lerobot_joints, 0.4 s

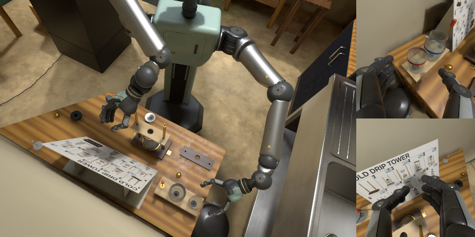R joints 153 7 -138 109 -71 14 -59, 592 -220 325, 52 -50 -69, -68 -73 3, 25, tips 0 -22 145, 23 21 147, 0 21 147, -23 21 147. L joints 100 36 -138 56 15 47 -171, 779 214 120, 36 -76 -55, -91 -42 -1, 97, tips 0 60 146, 23 -55 147, 0 -55 147, -23 -55 147. Torso joints 604. Base. Camera 900 13 1039, -46 2 -89, -13 99 9
{"right_j1.pos": 153.2, "right_j2.pos": 6.6, "right_j3.pos": -138.2, "right_j4.pos": 109.1, "right_j5.pos": -71.5, "right_j6.pos": 13.6, "right_j7.pos": -58.8, "right_grip.pos": 20, "right_thumb_x.pos": 0.0, "right_thumb_y.pos": -21.7, "right_thumb_z.pos": 145.0, "right_index_x.pos": 23.0, "right_index_y.pos": 20.8, "right_index_z.pos": 147.1, "right_middle_x.pos": 0.0, "right_middle_y.pos": 20.5, "right_middle_z.pos": 147.0, "right_ring_x.pos": -23.0, "right_ring_y.pos": 20.6, "right_ring_z.pos": 147.0, "left_j1.pos": 100.5, "left_j2.pos": 35.7, "left_j3.pos": -138.5, "left_j4.pos": 56.4, "left_j5.pos": 14.5, "left_j6.pos": 46.6, "left_j7.pos": -171.2, "left_grip.pos": 77, "left_thumb_x.pos": 0.0, "left_thumb_y.pos": 59.9, "left_thumb_z.pos": 145.6, "left_index_x.pos": 23.0, "left_index_y.pos": -54.6, "left_index_z.pos": 146.9, "left_middle_x.pos": 0.0, "left_middle_y.pos": -54.6, "left_middle_z.pos": 146.9, "left_ring_x.pos": -23.0, "left_ring_y.pos": -54.6, "left_ring_z.pos": 146.9, "t1.pos": 603.5, "forward.pos": 0.0, "left.pos": 0.0, "turn_left.pos": 0.0}

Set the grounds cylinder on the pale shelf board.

{"right_j1.pos": 153.2, "right_j2.pos": 6.6, "right_j3.pos": -138.2, "right_j4.pos": 109.1, "right_j5.pos": -71.5, "right_j6.pos": 13.6, "right_j7.pos": -58.8, "right_grip.pos": 20, "right_thumb_x.pos": 0.0, "right_thumb_y.pos": -21.9, "right_thumb_z.pos": 145.0, "right_index_x.pos": 23.0, "right_index_y.pos": 20.9, "right_index_z.pos": 147.1, "right_middle_x.pos": 0.0, "right_middle_y.pos": 20.4, "right_middle_z.pos": 146.9, "right_ring_x.pos": -23.0, "right_ring_y.pos": 20.5, "right_ring_z.pos": 147.0, "left_j1.pos": 99.8, "left_j2.pos": 35.6, "left_j3.pos": -138.4, "left_j4.pos": 56.2, "left_j5.pos": 14.8, "left_j6.pos": 46.3, "left_j7.pos": -171.4, "left_grip.pos": 62, "left_thumb_x.pos": 0.0, "left_thumb_y.pos": 48.3, "left_thumb_z.pos": 144.7, "left_index_x.pos": 23.0, "left_index_y.pos": -45.7, "left_index_z.pos": 146.8, "left_middle_x.pos": 0.0, "left_middle_y.pos": -45.7, "left_middle_z.pos": 146.8, "left_ring_x.pos": -23.0, "left_ring_y.pos": -45.7, "left_ring_z.pos": 146.8, "t1.pos": 603.5, "forward.pos": 0.0, "left.pos": 0.0, "turn_left.pos": 0.0}
